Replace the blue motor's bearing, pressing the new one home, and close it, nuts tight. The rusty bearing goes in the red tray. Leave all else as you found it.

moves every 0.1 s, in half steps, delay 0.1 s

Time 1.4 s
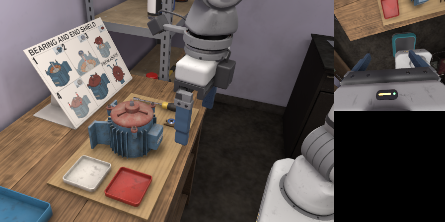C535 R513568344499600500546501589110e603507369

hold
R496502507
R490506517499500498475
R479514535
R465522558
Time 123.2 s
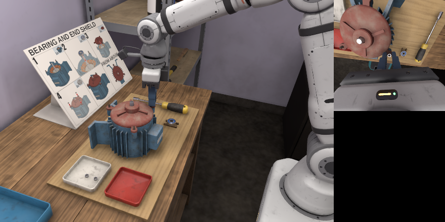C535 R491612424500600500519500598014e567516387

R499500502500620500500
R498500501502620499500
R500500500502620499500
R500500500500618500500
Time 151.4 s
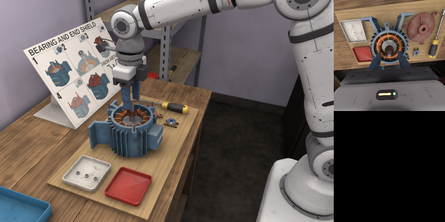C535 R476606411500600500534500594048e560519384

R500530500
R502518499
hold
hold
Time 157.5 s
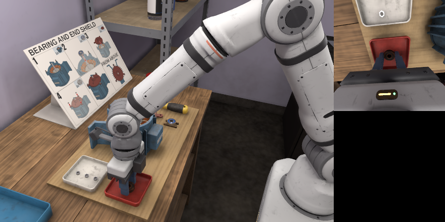C535 R478643366500600500534500594032e548525368

hold
hold
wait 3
R500486500
R501468502
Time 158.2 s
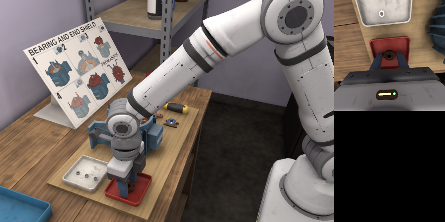C535 R478643366500600500534500594042e548525368

R502440506
R505418511500498500508
R512398526500492500500
R516390541500486500500
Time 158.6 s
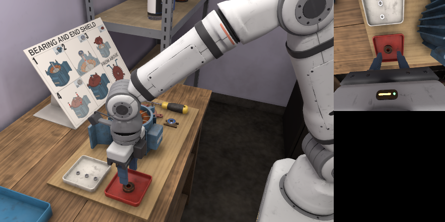C535 R479629368500600500533500594047e554521369

R521392560500482500500
R529402571499476498500
R534412582499474498500
R537422591502472499500
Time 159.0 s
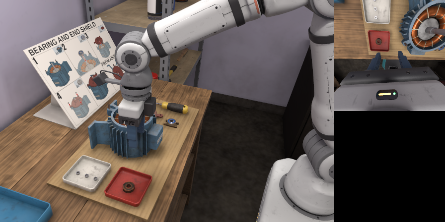C535 R484608381500600499519501598050e568514372

R539436601502472499500
R543448606500472500500
R545468612500472500500
R546486616500470500500
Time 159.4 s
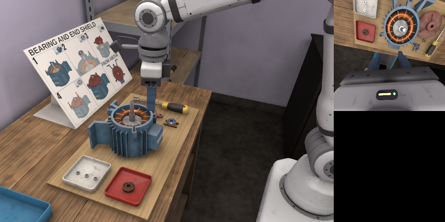C535 R492595402499600499499501600050e577511377

R546510616501470498500
R545532612502472499500
R541560599502472499500
R535584586500472500500
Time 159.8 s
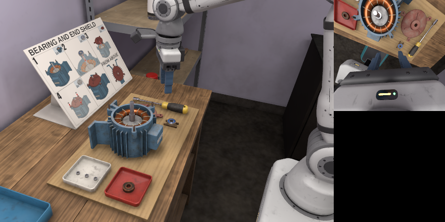C535 R502598425499600499478500598050e580511383

R527606565500474500500
R520616548502478499500
R512612528502484499500
R506602515502490499500
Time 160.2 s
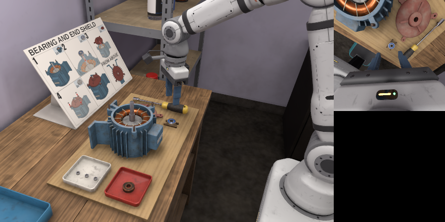C535 R507619438500600499461500592050e574514391

R504576505
R502548501
R502522499500498500500
hold
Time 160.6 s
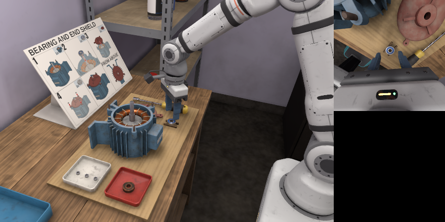C535 R508633439500600500458500591050e568518396

R500500500
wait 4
R500502500
R501508502
R501518502
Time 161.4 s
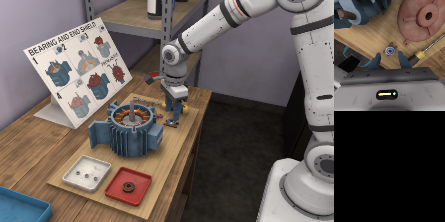C535 R508634439500600500457500590050e567519397

R499528502
R498534501
R500534500
R500524500
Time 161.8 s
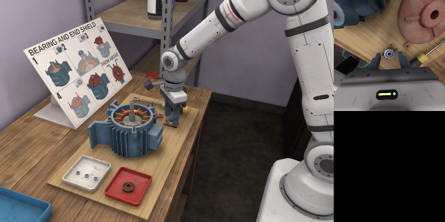C535 R508640440501600500457501590050e564521399

R501512502
hold
hold
R500500500501500502460
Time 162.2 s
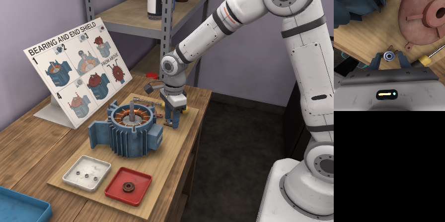C535 R508643440500600500457500590050e563522400

R500500500501500502460
R500498500500500500460
R500498500500500500460
hold
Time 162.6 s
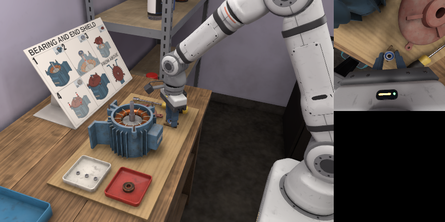C535 R508643440500600500457500590031e563522400

hold
R500500500
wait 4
R500486500
R500468500500502500500
R498438499500506500500
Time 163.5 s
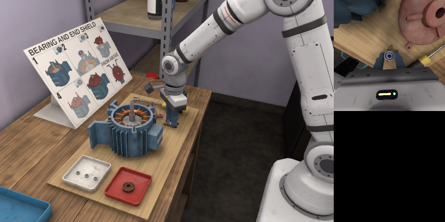C535 R508642440500600500457500590030e563521400

R497412497500510500500
R491392492499516498500
R486382487499524498500
R478380481500534500500
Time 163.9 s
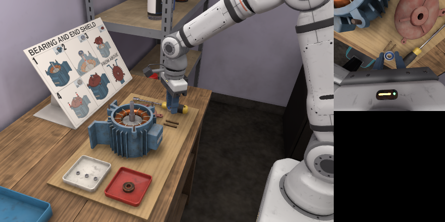C535 R507625439500600500464500593030e570517394

R472382475500540500500
R463386467500544500500
R452396457500544500500
R438412445500544500500
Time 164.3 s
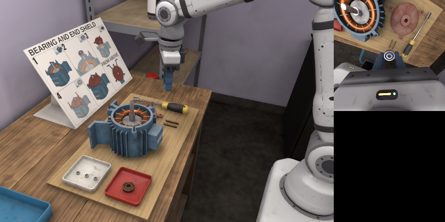C535 R501600434500600500491500600030e576513388

R427434434499542498500
R419470428499538498500
R419506428500534500500
R435542440501526502500
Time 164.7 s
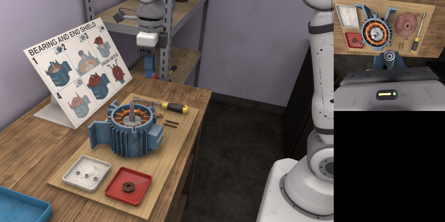C535 R487586421501600500521499598030e570514384

R454564457499516502500
R477560477498508501500
R491542492
R499520498
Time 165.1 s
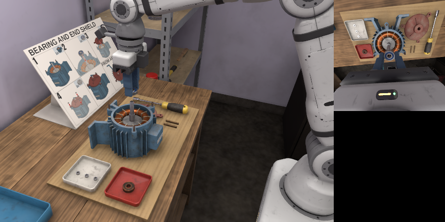C535 R476596411501600500534500594030e562518383

hold
hold
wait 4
R500502500
R500504500
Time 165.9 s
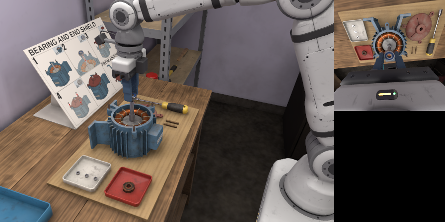C535 R476599411500600500534500594030e561518384

R500510500
R500516500
R500520500
R500520500
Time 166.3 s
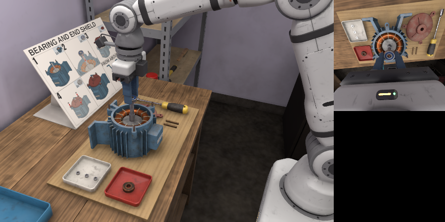C535 R476602411500600500534500594030e561518384

R500512500
R500508500
hold
hold
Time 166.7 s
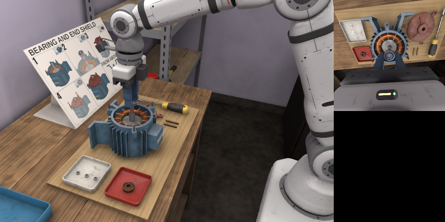C535 R476604411500600500534500594030e560519384

hold
R500504500
R500512500
R500526500
R500534500
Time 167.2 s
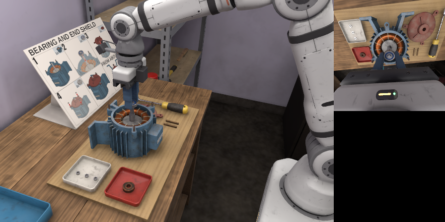C535 R476606411500600500534500594030e560519384

R500534500
R500528500
R500518500
R500508500
